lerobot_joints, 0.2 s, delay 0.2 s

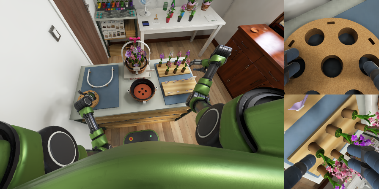R joints 37 34 84 0 -106 -94, 611 -512 183, 48 44 -76, 32 72 62, 46, tips 0 -32 145, 12 31 147, -12 31 147. L joints 24 -11 114 19 -56 101, 492 424 45, 32 54 -78, 81 -58 -7, 95, tips 0 57 146, 12 -55 147, -12 -55 147. Torso joints 658. Base. Camera 95 -9 804, 45 -6 -89, -13 -99 0
{"right_j1.pos": 37.2, "right_j2.pos": 33.7, "right_j3.pos": 84.5, "right_j4.pos": -0.1, "right_j5.pos": -106.4, "right_j6.pos": -94.0, "right_grip.pos": 36, "right_thumb_x.pos": 0.0, "right_thumb_y.pos": -32.0, "right_thumb_z.pos": 145.4, "right_index_x.pos": 11.5, "right_index_y.pos": 30.9, "right_index_z.pos": 146.7, "right_middle_x.pos": -11.5, "right_middle_y.pos": 31.1, "right_middle_z.pos": 146.6, "left_j1.pos": 23.9, "left_j2.pos": -11.0, "left_j3.pos": 113.8, "left_j4.pos": 19.4, "left_j5.pos": -56.2, "left_j6.pos": 100.6, "left_grip.pos": 75, "left_thumb_x.pos": 0.0, "left_thumb_y.pos": 56.7, "left_thumb_z.pos": 145.8, "left_index_x.pos": 11.5, "left_index_y.pos": -55.4, "left_index_z.pos": 146.7, "left_middle_x.pos": -11.5, "left_middle_y.pos": -55.0, "left_middle_z.pos": 147.1, "t1.pos": 658.4, "forward.pos": 0.0, "left.pos": 0.0, "turn_left.pos": 0.0}

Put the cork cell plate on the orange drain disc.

{"right_j1.pos": 37.2, "right_j2.pos": 33.7, "right_j3.pos": 84.4, "right_j4.pos": -0.1, "right_j5.pos": -106.4, "right_j6.pos": -94.0, "right_grip.pos": 37, "right_thumb_x.pos": 0.0, "right_thumb_y.pos": -32.2, "right_thumb_z.pos": 145.9, "right_index_x.pos": 11.5, "right_index_y.pos": 31.2, "right_index_z.pos": 146.8, "right_middle_x.pos": -11.5, "right_middle_y.pos": 31.0, "right_middle_z.pos": 146.6, "left_j1.pos": 24.3, "left_j2.pos": -10.8, "left_j3.pos": 112.7, "left_j4.pos": 19.9, "left_j5.pos": -55.5, "left_j6.pos": 99.8, "left_grip.pos": 76, "left_thumb_x.pos": 0.0, "left_thumb_y.pos": 56.9, "left_thumb_z.pos": 145.8, "left_index_x.pos": 11.5, "left_index_y.pos": -55.8, "left_index_z.pos": 146.7, "left_middle_x.pos": -11.5, "left_middle_y.pos": -55.3, "left_middle_z.pos": 147.0, "t1.pos": 658.4, "forward.pos": 0.1, "left.pos": -0.1, "turn_left.pos": 0.0}
